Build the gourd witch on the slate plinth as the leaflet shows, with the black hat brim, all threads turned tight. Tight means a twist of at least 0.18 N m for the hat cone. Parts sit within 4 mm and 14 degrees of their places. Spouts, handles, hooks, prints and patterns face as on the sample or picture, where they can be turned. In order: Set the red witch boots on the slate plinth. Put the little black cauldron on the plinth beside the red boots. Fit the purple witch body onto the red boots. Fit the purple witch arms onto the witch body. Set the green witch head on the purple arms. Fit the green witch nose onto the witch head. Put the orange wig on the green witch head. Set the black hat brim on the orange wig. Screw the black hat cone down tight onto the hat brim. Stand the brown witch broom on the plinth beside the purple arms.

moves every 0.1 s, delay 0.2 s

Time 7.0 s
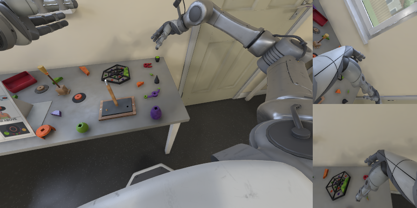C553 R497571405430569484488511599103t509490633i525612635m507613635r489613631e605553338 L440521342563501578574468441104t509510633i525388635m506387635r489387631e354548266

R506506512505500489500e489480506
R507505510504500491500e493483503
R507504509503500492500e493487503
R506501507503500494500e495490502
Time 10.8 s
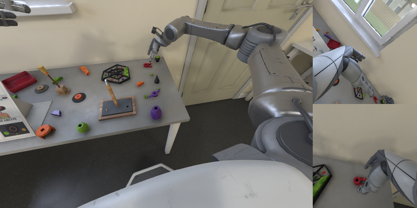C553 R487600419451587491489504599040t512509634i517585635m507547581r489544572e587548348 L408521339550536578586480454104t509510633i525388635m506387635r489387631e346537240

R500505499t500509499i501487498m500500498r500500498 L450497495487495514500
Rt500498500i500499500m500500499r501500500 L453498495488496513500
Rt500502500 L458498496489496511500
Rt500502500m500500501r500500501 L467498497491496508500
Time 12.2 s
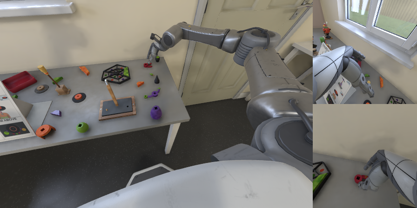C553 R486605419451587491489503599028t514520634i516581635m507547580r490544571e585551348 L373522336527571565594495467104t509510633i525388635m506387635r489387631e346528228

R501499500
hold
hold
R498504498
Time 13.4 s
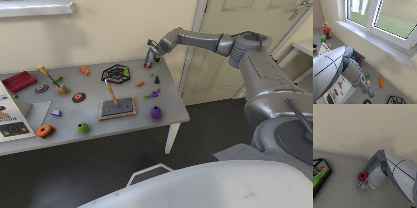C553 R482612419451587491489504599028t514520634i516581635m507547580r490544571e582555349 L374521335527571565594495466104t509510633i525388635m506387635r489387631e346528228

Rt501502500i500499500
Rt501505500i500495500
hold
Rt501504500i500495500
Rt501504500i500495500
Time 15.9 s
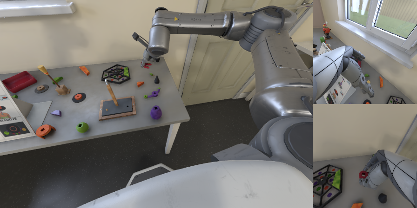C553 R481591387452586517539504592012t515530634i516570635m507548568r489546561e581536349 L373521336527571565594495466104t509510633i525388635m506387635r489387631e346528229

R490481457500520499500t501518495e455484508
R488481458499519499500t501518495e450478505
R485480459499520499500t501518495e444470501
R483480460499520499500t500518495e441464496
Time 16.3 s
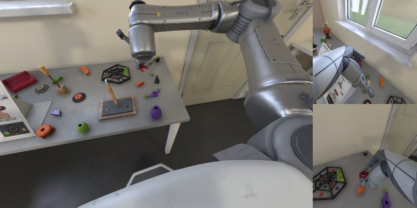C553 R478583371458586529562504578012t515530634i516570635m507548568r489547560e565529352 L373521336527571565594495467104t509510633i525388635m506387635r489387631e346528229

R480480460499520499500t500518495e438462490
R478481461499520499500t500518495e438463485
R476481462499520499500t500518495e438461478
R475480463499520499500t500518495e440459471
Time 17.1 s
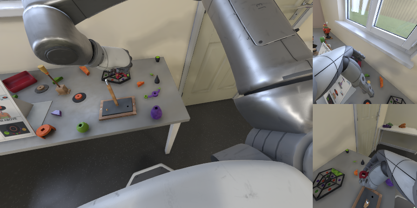C553 R460568342481586547594503533012t515530634i516570635m507548568r489547560e519497335 L374521336527571565594495467104t509510633i525388635m506387635r489387631e347528229

R484495477499512500500t500518495e470487473
R491503486499507500500t500518495e480496484
R497504494t500515496i503485496m500501499e490498491
R499502498500501501500t499509498i502491498e494497493
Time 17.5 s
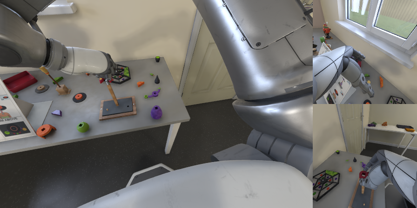C553 R453566332490586549599503515012t515530634i516570635m507548568r489547560e506491324 L374522336527571565594495467104t509510633i525388635m506387635r489387631e347528230

Rt498507498i501493498e497498496
Rt499507498
Rt499508498
Rt498508498
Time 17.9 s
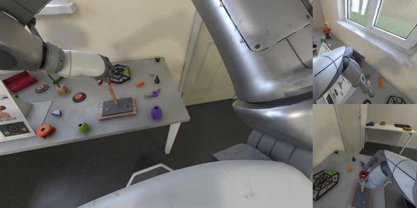C553 R453567332490586549599503514014t515529634i516570635m507549567r489547560e505489321 L374521336527571565594495466104t509510633i525388635m506387635r489387631e347528229

Rt498508498
Rt498508498
R501500499499499500500t498508498
R501502499499496499500t498508498e498498497
R501506499499495499500t498508498e497496494
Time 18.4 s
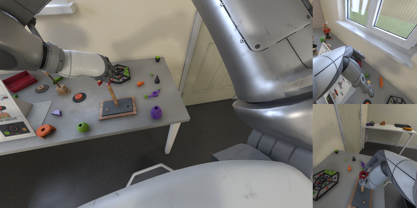C553 R453567332490587549599504514014t515529634i516570635m507549567r489547560e505489322 L374521336527571565594495466104t509510633i525388635m506387635r489387631e347528229

R501510499t498508498e494498494
R501513499t498508498e493503497
R501513499t498508498
R501514499t498508498
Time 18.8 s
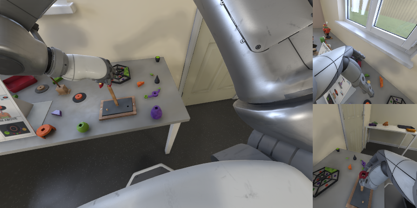C553 R452570332489587548598503518014t515529634i516570635m507549567r489547560e504488320 L374521336527571565594495466104t509510633i525388635m506387635r489387631e347528229

R502514499t498508498
R502518499t498508498
R501525499t498508498
R501533499t498508498
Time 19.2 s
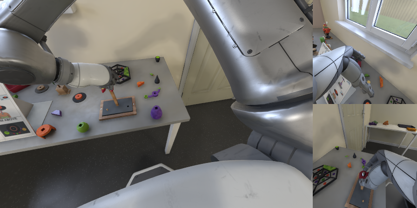C553 R452576332489587548598503518014t515529634i516570635m507549567r489547560e502490320 L374521336527571565594495466104t509510633i525388635m506387635r489387631e347528229

R501538499t498508498
R501540500t498508498
R501540499t498509498i502492498
R501537499t498511497i502490497
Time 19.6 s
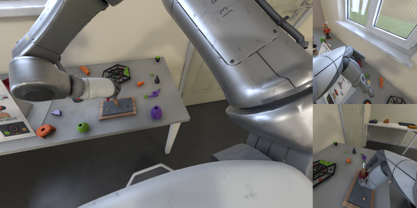C553 R452590332489587548598502518014t515529634i516570635m507549567r489547560e497498323 L374521336527571565594495467104t509510633i525388635m506387635r489387631e347528229

R502532499t498512497i502489497e491528508
R502524499t498510498i501491498
R502517499t498508498i501493499
R501509499t498508498
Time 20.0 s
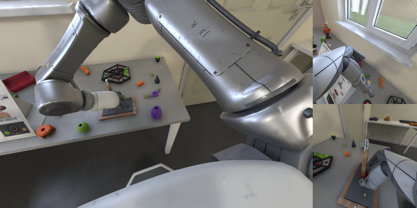C553 R452606332489587548598503518014t515529634i517570635m507549567r489547560e492511326 L374521336527571565594495467104t509510633i525388635m506387635r489387631e347528229

R501503499t498508498
Rt498509498i501492498
Rt498511497i501489497
R501500500t498513497i501487497
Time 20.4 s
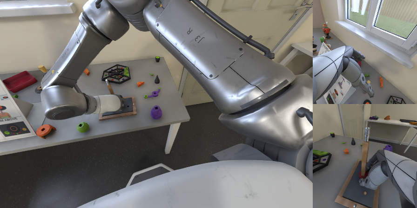C553 R452608331489587548598503518014t515529634i518570635m507549567r489547560e491513326 L374521336527571565594495466104t509510633i525388635m506387635r489387631e347528229

Rt499506499i501494499
Rt500499500i500501500
hold
Rt500499500i500501500
Rt500499500i500501500
Rt500498500i500502500
Rt499494500i500507500m500500501r500500501
Rt498491500i499510500m500499506r500498505
R502496497t499491500i499510500m500498508r500497507
R503488493t498492500i498508500m500498508r500497507
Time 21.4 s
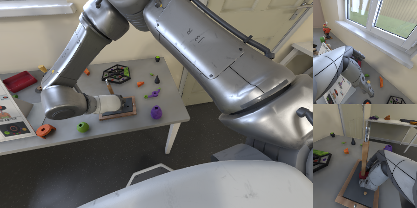C553 R452608331489587548598503518019t515526633i518575635m507549568r489546561e491513326 L374521336527571565594495466104t509510633i525388635m506387635r489387631e347528229

R505481484t500498500i499503500m500500506r500499506
R509477471t500502501i499498501m500500504
R512481460m500500503
R514487455i500497500r500500501
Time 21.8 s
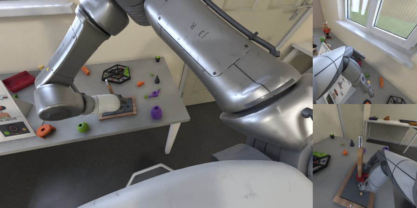C553 R454602325488587548598503519030t513519634i516583635m507547578r489543570e492508324 L374521336527571565594495466104t509510633i525388635m506387635r489387631e347528229

R514494459t500501500
R511497469499500499500e493504495
R507499481e496505499
R504500491e498505501
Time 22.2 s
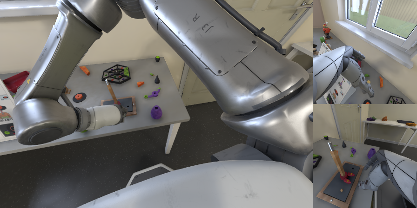C553 R459599310488587548598503519026t514521634i516580635m507547580r489543571e489505320 L374521336527571565594495466104t509510633i525388635m506387635r489387631e347528230

hold
hold
hold
R501497500 L501497499
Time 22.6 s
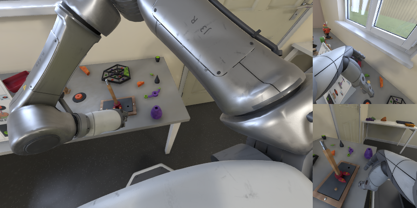C553 R460599307489588547598502519026t514521634i516580635m507547580r489543571e489506320 L374521336527571565594495466104t509510633i525388635m506387635r489387631e347528230

R502491500e499493500 L502491499e500494502
R502483499e499485500 L502482499e499485502
R501476499e499478500 L502475499e500478501
R501472499e501476500 L502471499e500477503
R501472500e501476500 L501472500e500477503
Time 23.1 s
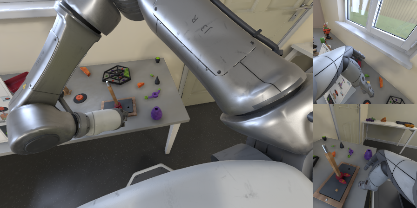C553 R460599307489588547598502519026t514521634i516580635m507547580r489543571e489505320 L374521336527571565594495466104t509510633i525388635m506387635r489387631e347527230

R501475500e500477500 L501474500e500478501
R501477500e499479500 L501476499e500478500
R501477499e499479500 L502476499e500479500
R502479499e499480500 L502478499e500479499
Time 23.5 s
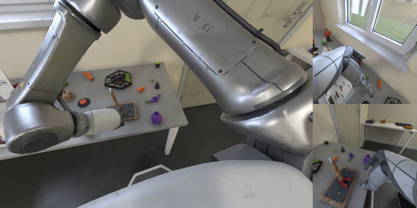C553 R460597307489588547598502519026t514521634i516580635m507547580r489543571e489504320 L374520336527571565594495466104t509510633i525388635m506387635r489387631e347527231

R502485499e497485500 L502484499e499482497
Le499491498
hold
hold
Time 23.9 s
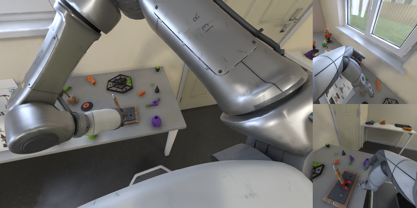C553 R460598307489588547598502519026t514521634i516580635m507547580r489543571e489505320 L374520336527571565594495466104t509510633i525388635m506387635r489387631e347528230

R501498500
hold
B499501500
B496509500
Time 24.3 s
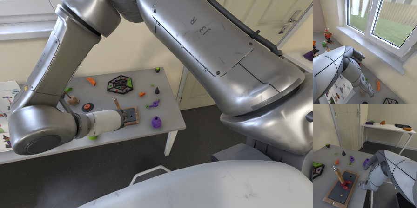C553 R460599307489588547598502519026t514521634i516580635m507547580r489543571e489506320 L374522336527571565594495466104t509510633i525388635m506387635r489387631e347528230

B491522500
B485535500
B480545500
B477550500
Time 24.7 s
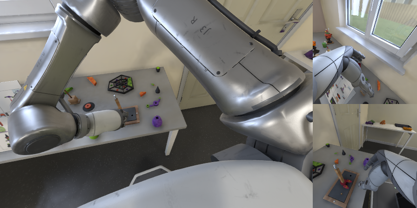C553 R459599307488588547598503519026t514521634i516580635m507547580r489543571e485506317 L373521335526571565594495467104t509510633i525388635m507387635r489387631e343528226

B478549500
B481542500
R504500502 B487531500
B493516500
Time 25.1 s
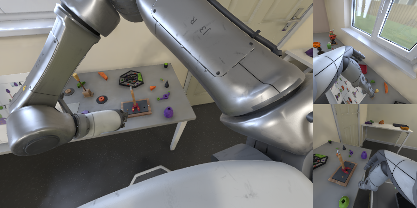C552 R460599308489587547598502519026t514521634i516580635m507547580r489543571e488506320 L374522336527571565594495467104t509510633i525388635m506387635r489387631e346529229

hold
hold
hold
hold
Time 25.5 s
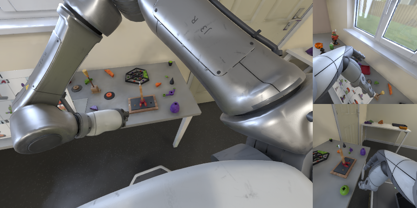C553 R460599308489588547598502519026t514521634i516580635m507547580r489543571e490506321 L375522336527571565594495466104t509510633i525388635m506387635r489387631e348529231

hold
hold
hold
hold
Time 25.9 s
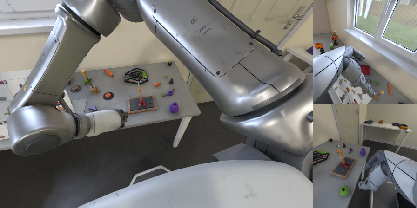C553 R460599307489588547598502519026t514521634i516580635m507547580r489543571e489506320 L374522336527571565594495466104t509510633i525388635m506387635r489387631e347528230

hold
hold
R507499505t499498500i500502500
R516499512501500500500
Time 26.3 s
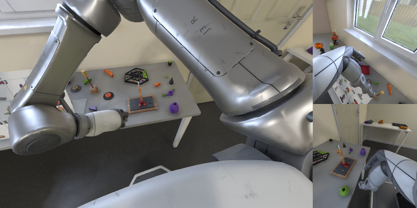C553 R460599307489588547598502519026t514521634i516580635m507547580r489543571e489506320 L374522336527571565594495466104t509510633i525388635m506387635r489387631e347528230

R527500523501500501500
R535500530502499501500
R540500536502499501500
R540500538503500500500
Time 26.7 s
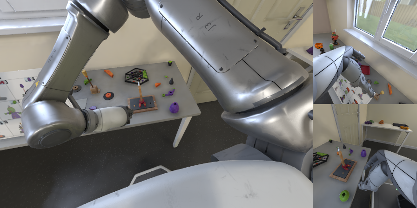C553 R465599312488587548598503519028t513520634i516582635m507547580r489543571e494505324 L374522336527571565594495466104t509510633i525388635m506387635r489387631e347528230

R539501541503500500500
R537502543503500500500
R535503545
R532504547502500500500e538497514
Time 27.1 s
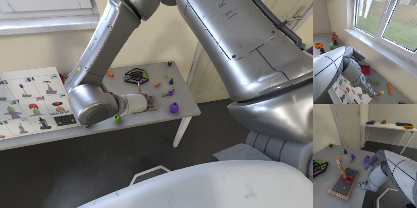C553 R480600328487585550598503520028t513519634i516582635m507547580r489543571e509502333 L374522336527571565594495466104t509510633i525388635m506387635r489387631e347528230

R530504548503499501500
R527505549503499501500
R525506550503500500500
R523507552503500500500
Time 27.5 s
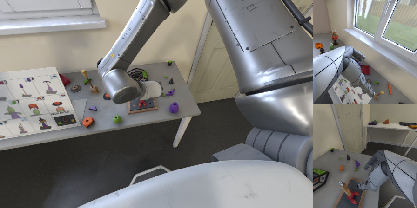C553 R495602349485584553598504521028t513519634i516582635m507547580r489543571e530500340 L374522336527571565594495466104t509510633i525388635m506387635r489387631e347528229

R521507553503499501500
R520507553503499501500
R520507553503500501500e521509506
R520507553503500501500
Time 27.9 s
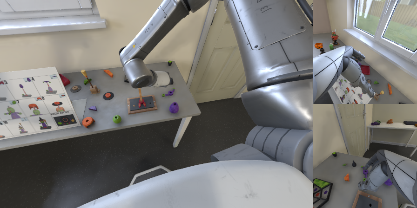C553 R503605371484582555597504522028t513519634i516582635m507547580r489543571e542503344 L374522336527571565594495466104t509510633i525388635m506387635r489387631e346528229

R519507553503499501500
R520508553503499501500
R520507553504499501500
R520507553
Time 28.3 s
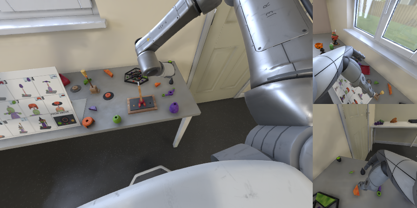C553 R511608392483580557597504523029t513519634i516582635m507547580r489543571e551507346 L374521335527571565594495466104t509510633i525388635m506387635r489387631e346528229

R520507553503499501500
R520507553503499501500e515526509
R520508553503499501500e514529509
R520508553503500501500
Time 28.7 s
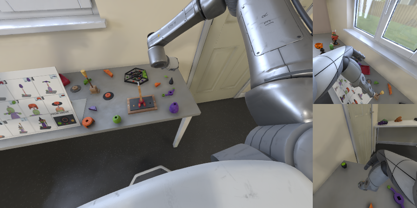C553 R519612414482578560597504524029t513519634i516582635m507547580r489543571e557515349 L374521335527571565594495467104t509510633i525388635m506387635r489387631e346528229

R519509552504499501500
R518510550
R515516544503499501500
R510520535
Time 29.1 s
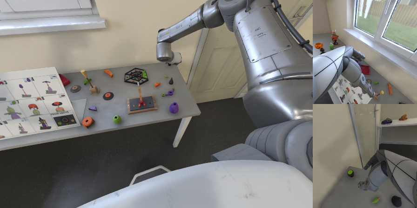C553 R526616435481576562597504525029t513519634i516582635m507547580r489543571e559526352 L374522335527571565594495467104t509510633i525388635m506387635r489387631e346528229

R504522522
R500518511
R499511503
hold
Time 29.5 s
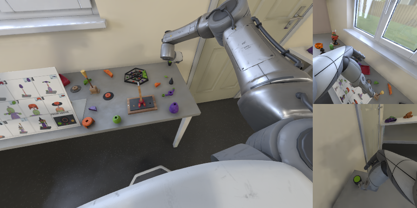C553 R530623447480575563597504525029t513519634i516582635m507547580r489543571e557535353 L374522335527571565594495467104t509510633i525388635m506387635r489387631e346528228

hold
hold
R499503503
R497508507501500501500
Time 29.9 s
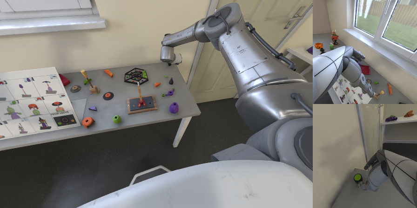C553 R529626449480575564597504525029t513519634i516582635m507547580r489543571e555538354 L374521335527571565594495466104t509510633i525388635m506387635r489387631e346528229

R496511510
R497511510
R498510508
R498508506
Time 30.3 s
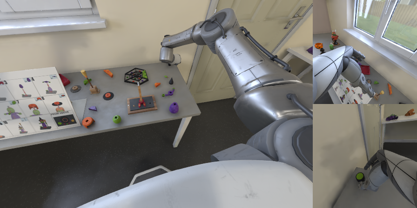C553 R528630452479574564597505525029t513519634i516582635m507547580r489543571e552544354 L374522335527571565594495467104t509510633i525388635m506387635r489387631e346528229

R500505503
R500501501
hold
hold
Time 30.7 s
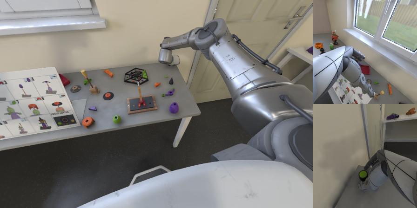C553 R527633454479574564597505525029t513519634i516582635m507547580r489543571e550548354 L374522335527571565594495467104t509510633i525388635m506387635r489387631e346528229

Rt500503500i500498500
Rt501506500i500495500
Ri500495500
Rt501505500i500495500
Rt501504500i500495500
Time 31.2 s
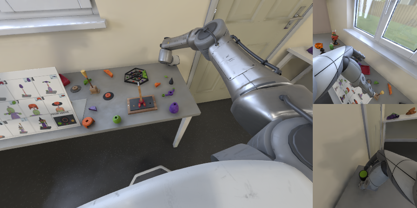C553 R527633455479574564597505526025t514522634i516580635m507547580r489543571e550548354 L374522335527571565594495466104t509510633i525388635m506387635r489387631e346528229

Rt501504500i500494500
Rt501504500i500494500
Rt501504500i500494500
Rt500507498i501493498m500500499
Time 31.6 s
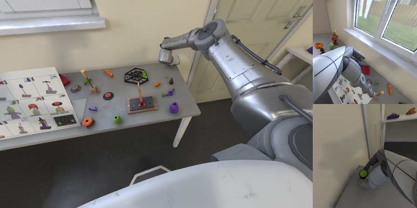C553 R527633455479574564597505526016t515528634i516573636m507547580r489543571e550548354 L374522335527571565594495466104t509510633i525388635m506387635r489387631e346528229

Rt501514496i502486496m500500497r500500497
R501498498t502521493i503481493m500500496
R499491497t502520494r500500497
R495483494500501500500t502520494i503480494m500500497r500500497
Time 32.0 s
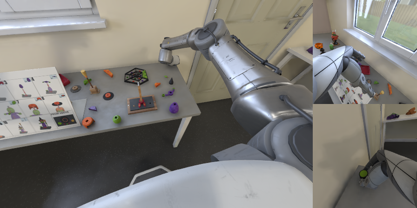C553 R527633455479574564597505525014t515529634i516571635m507547579r489543570e550548354 L374522335527571565594495466104t509510633i525388635m506387635r489387631e346528229

R483479484500504500500t501520494m500500497r500500497
R470481474500506500500t501520494m500500497r500501497
R460487466500508500500t501520495m500500497r500501497
R456493463500509500500t501520495m500500497r500501497
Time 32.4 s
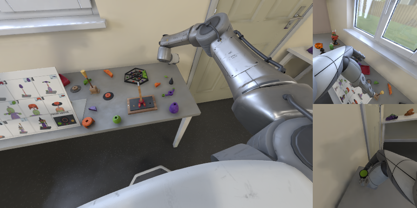C553 R524628452481574565597505523013t515530634i516571635m507547574r489543566e549543354 L374521335527571565594495466104t509510633i525388635m506387635r489387631e346528228

R455496461499509500500t501520494m500500497r500501497
R455496461499509500500t501520494m500500497
R455497461499509500500t501520494m500501498r500501498
R455497461500509500500t501520494m500501498r500502499
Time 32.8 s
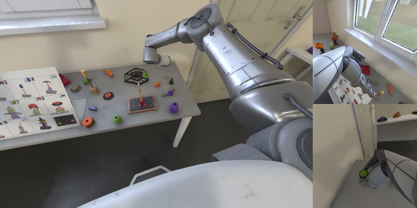C553 R505624436489574567599505511013t515530634i516571635m507547570r489545562e536538353 L374522335527571565594495467104t509510633i525388635m506387635r489387631e347528229

R455497461500510500500t501520494
R455497461500510500500t501520494
R455498461500509500500t501520494
R456497461500509500500t501520494
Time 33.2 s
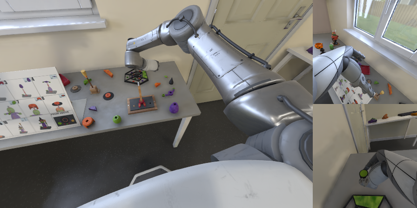C553 R487623421498574567600505498013t515530634i516571635m507548568r489547560e520540349 L374522335527571565594495467104t509510633i525388635m506387635r489387631e347528229

R458497460500509500500t501520494
R460497459500509500500t501520494
R464497455500510500500t501520494
R470497452500510500500t501520494
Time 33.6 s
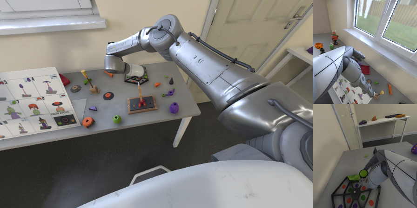C553 R470622405507574567599505485013t515530634i516571635m507548568r489547560e504544342 L374522335527571565594495467104t509510633i525388635m506387635r489387631e347528229

R478497447500510501500t501520494
R487498445500511501500t501520494
R499498444500511500500t501520494e492497494 Le500502503
R508499444500510500500t501520494e496492497
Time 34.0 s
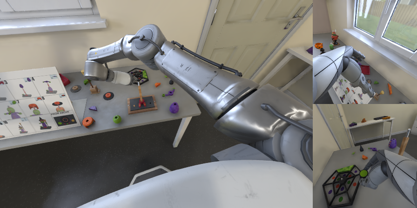C553 R458621385516574566596505471013t515530634i516571635m507548568r489547560e495546336 L374522335527571565594495466104t509510633i525388635m506387635r489387631e347528229

R515499445499509500500t501520494e500487500
R519500447499509500500t501520494e500484499
R519502453499509500500t501520494e500489499
R516505460499508500500t501520494
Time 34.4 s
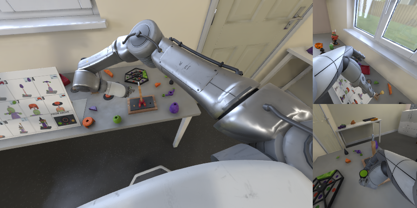C553 R461621362524574563591505459013t515530634i516571635m507548568r489547560e495541336 L374522336527571565594495466104t509510633i525388635m506387635r489387631e347529229

R512507473499506500500t501520494
R508509484t501520494
R505508493499502500500t501520494
R503504496t501520494
